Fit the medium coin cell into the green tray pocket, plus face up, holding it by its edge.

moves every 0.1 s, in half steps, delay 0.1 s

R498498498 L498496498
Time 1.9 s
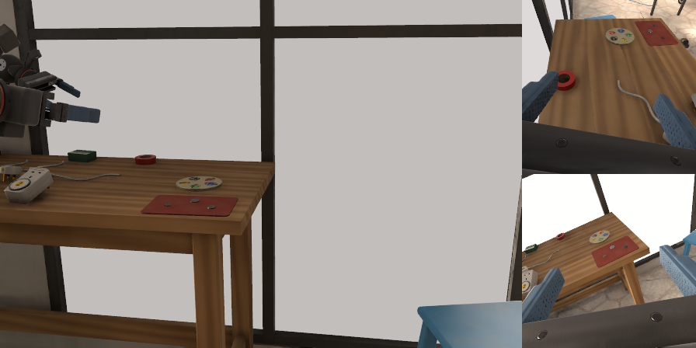C515 R423529456538523589591509459110e356631386 L354549652586541468459515410110e193579660

R504502511498502502500 L498498498
R513506531493504505497
R525512551490508508500 L498498500
R534518569486510510489
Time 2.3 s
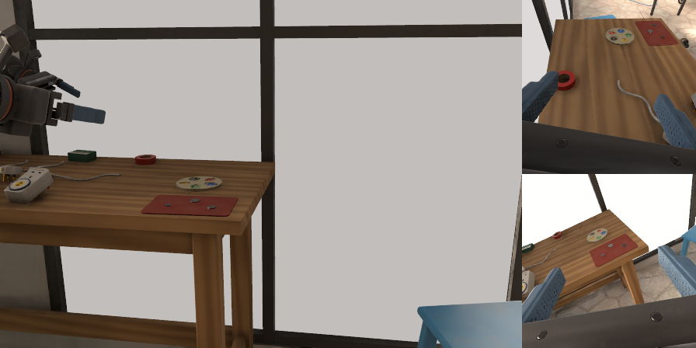C515 R427531462540528587589510456107e359628384 L354549652586541468459515410110e193579660

R538522580484512511500e546466504
R540526584483514513489e553462512
R540530584483514513500e554462518
R540532584481514513489e555460524
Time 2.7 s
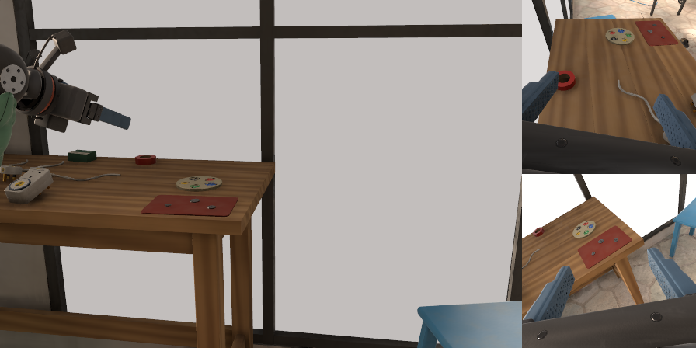C515 R436537480544543579583513446085e369620386 L354549652586541468459515410110e193579660

R540532584481514513500e555462534
R540534584481514513489e555466544
R540538584481514513500e555470555
R540540582483514513490e550474562
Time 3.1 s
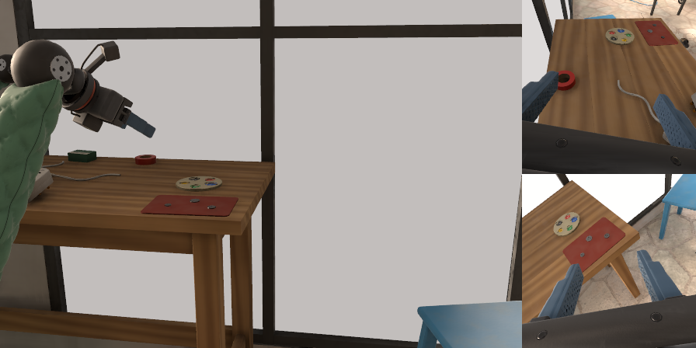C515 R445545498547557567576512437063e380613394 L354549652586541468459515410110e192579660

R538542580483514513500e545478567
R536542580483512513489e541480575
R538544580481512513500e537484578
R539546578481514513492e532484581
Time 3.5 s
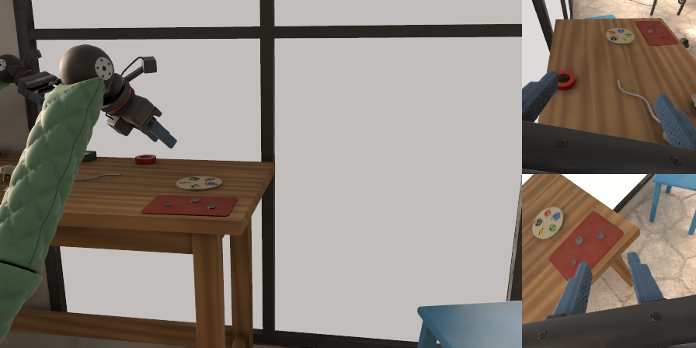C515 R453555515546570555569511428042e389608408 L354549652586541468459515410110e192579660

R535548575483514513500e530480570
R534552573483514513500e536462551
R536556571481514513500e536458547
R535558567484512511500e537452545
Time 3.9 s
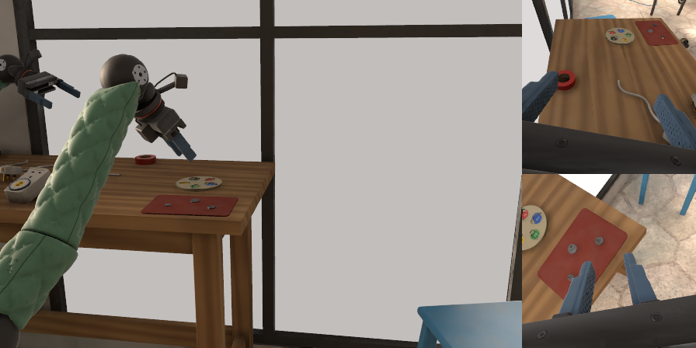C515 R461567531543581540560507420034e397601420 L354549652586541468459515410110e192578660

R533562567484512511500e532458550
R532566561483514513500e530456550
R527566554486512512500e520470556
R523562543488510510500e513484553
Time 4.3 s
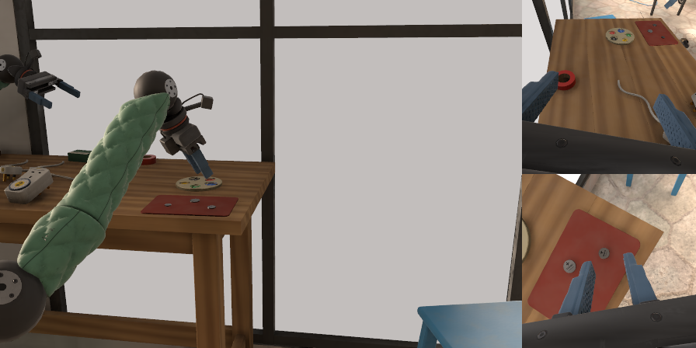C515 R468582545539589525552502414034e403592429 L354549652586541468459515410110e192578660

R514552533493506507500e512482533
R511538518e508484514
R506526509500500500500e501496508
R502516502
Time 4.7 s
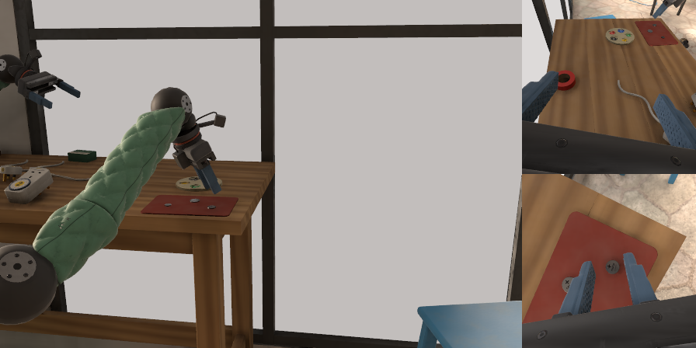C515 R471591550537591521549500413034e404589432 L354549652586541468459515410110e192578660

hold
R500498500
hold
R498498498
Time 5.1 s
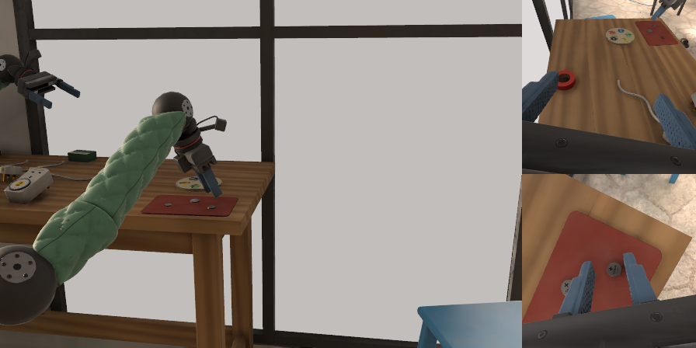C515 R471592551537591521549500413034e404590432 L354549652586541468459515410110e192578660

hold
hold
R501496496
R499494494
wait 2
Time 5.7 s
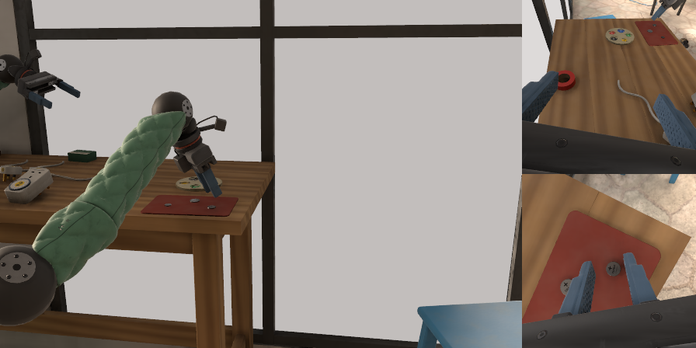C515 R471592550537591521549500413034e404590432 L354549652586541468459515410110e192578660

hold
R500508498
R500520498
R499526496
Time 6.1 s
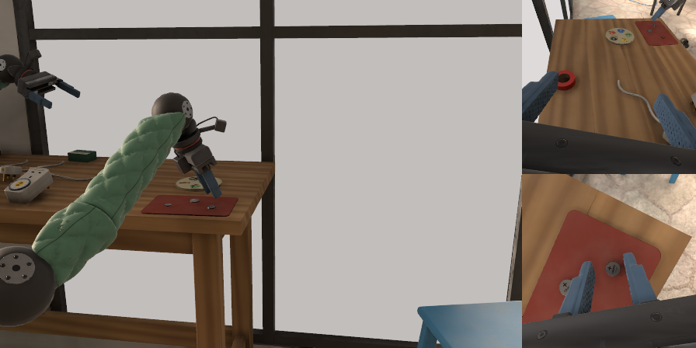C515 R471594550537591521549500413034e404591431 L354549652586541468459515410110e192578660

R499524496
R498522498
R500518498
R500510498
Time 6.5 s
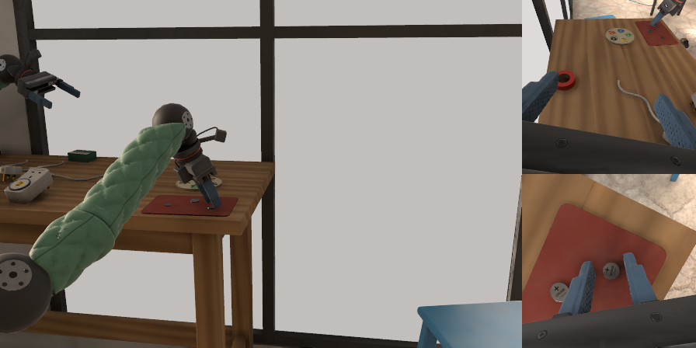C515 R471599550537591521549500413034e402593430 L354549652586541468459515410110e192578660

R498504498
R498502498
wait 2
R498498498500500502497
R498496498500500502496
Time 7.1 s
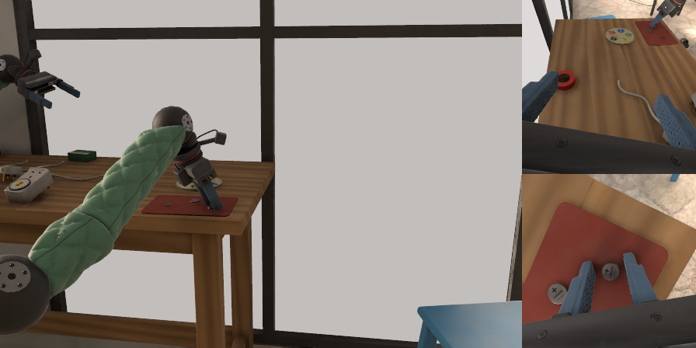C515 R471600550537591521549500413034e402593430 L354549652586541468459515410110e192579660

R498494498
hold
R499496496502500500497
hold
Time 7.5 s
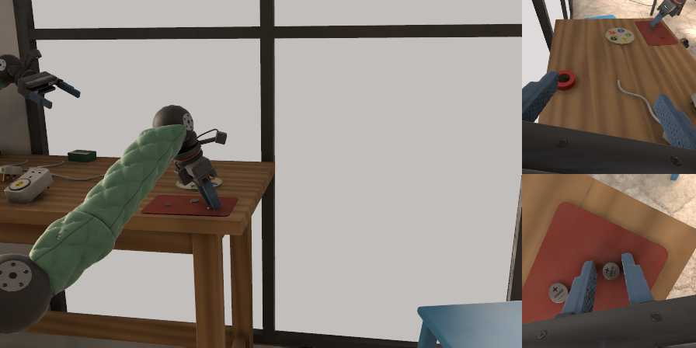C515 R471600550536591521549500413027e402593430 L354549652586541468459515410110e192578660

R500498498500500500497
hold
R500496498500500498497
hold
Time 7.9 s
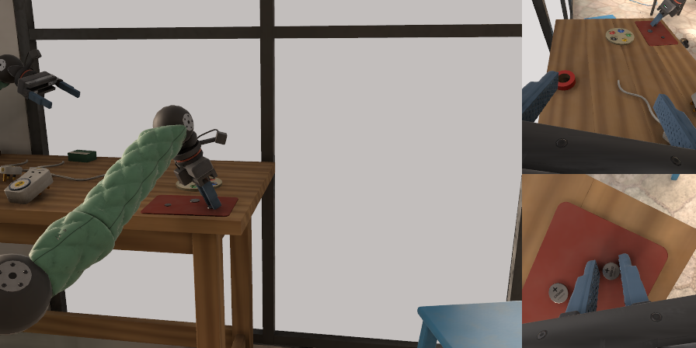C515 R471600550537591521549500413021e402593430 L354549652586541468459515410110e192578660

R499498496500500500497
R498498498
hold
hold
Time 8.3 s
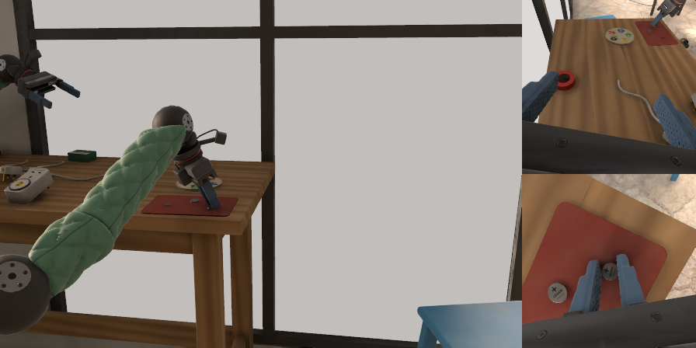C515 R471600550537591521549500413020e402593430 L354549652586541468459515410110e192578660

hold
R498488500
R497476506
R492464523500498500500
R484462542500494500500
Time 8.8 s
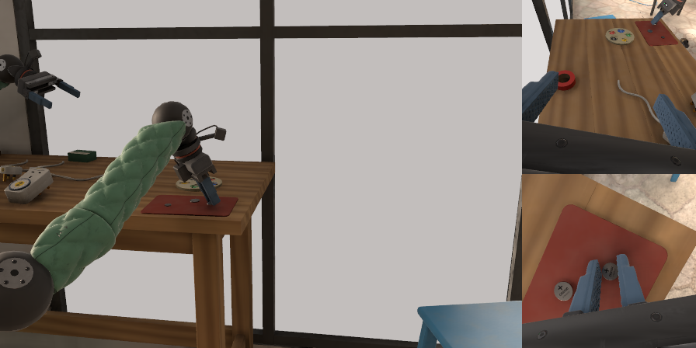C515 R470596553536591521550500413020e403591433 L354549652586541468459515410110e192578660

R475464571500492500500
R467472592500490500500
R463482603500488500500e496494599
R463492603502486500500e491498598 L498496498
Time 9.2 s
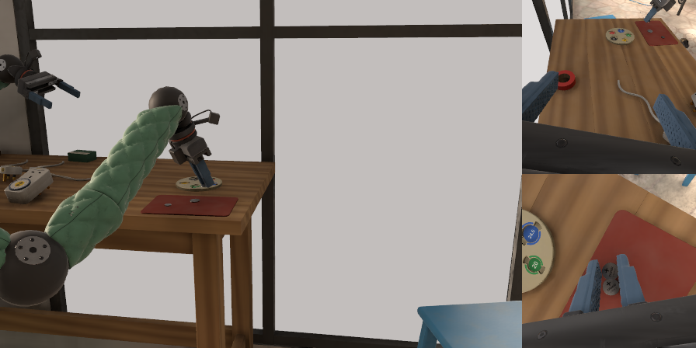C515 R464590571535591523556500417020e405588449 L354549652586541468459515410110e192579660

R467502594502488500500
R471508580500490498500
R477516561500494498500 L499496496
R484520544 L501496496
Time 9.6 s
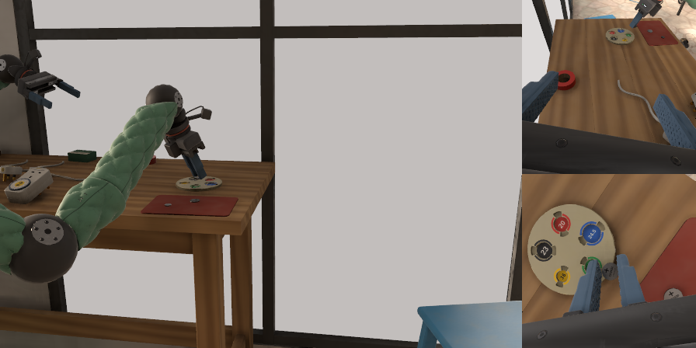C515 R458592589533591526562500421020e403587462 L354549652586541468459515410110e192578660

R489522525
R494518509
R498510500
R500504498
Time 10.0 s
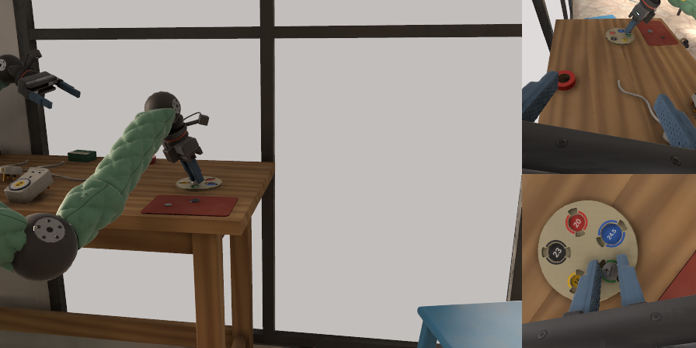C515 R457597593533591526562500422020e401589465 L354549652586541468459515410110e192578660

hold
L498496498
hold
R498496498
hold
R497498495
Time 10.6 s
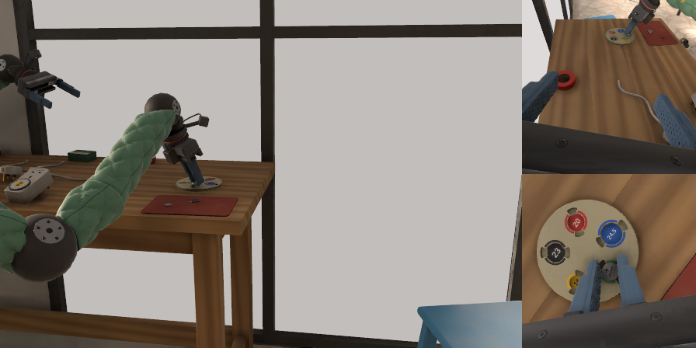C515 R457597593533591526562500422020e401589465 L354549652586541468459515410110e192578660

R497500495
R499502496
R498502498
hold
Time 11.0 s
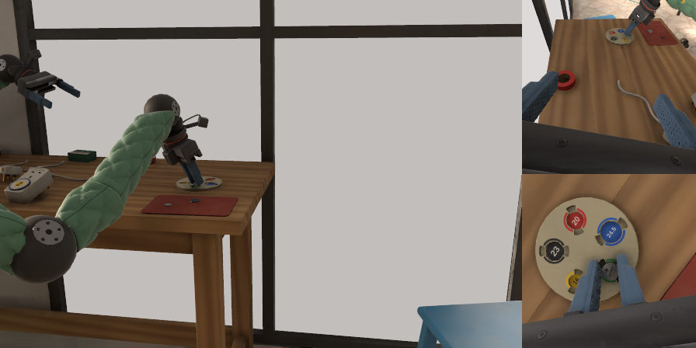C515 R457598592533591526562500422020e401589464 L354549652586541468459515410110e192578660

R498500498
hold
R501498496
hold
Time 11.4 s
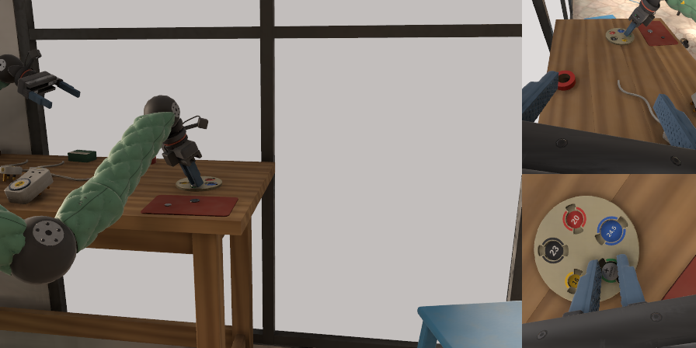C515 R457599592533591526562500422020e401589464 L354549652586541468459515410110e192578660

hold
R498496498500500500507
hold
hold
hold
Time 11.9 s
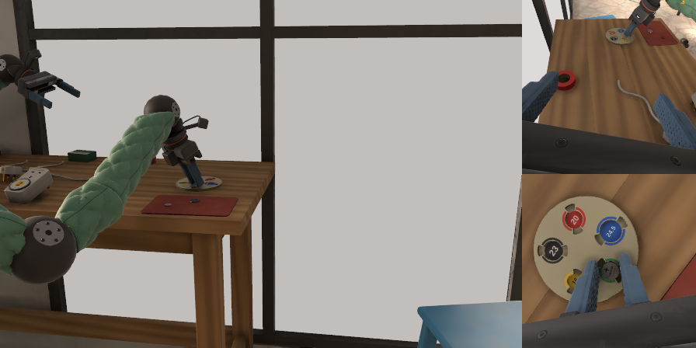C515 R457598592533591526562500422027e401589464 L354549652586541468459515410110e192578660

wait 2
R498486498
R499472496502500500512
R495450493
R490432490500500500529e507478518
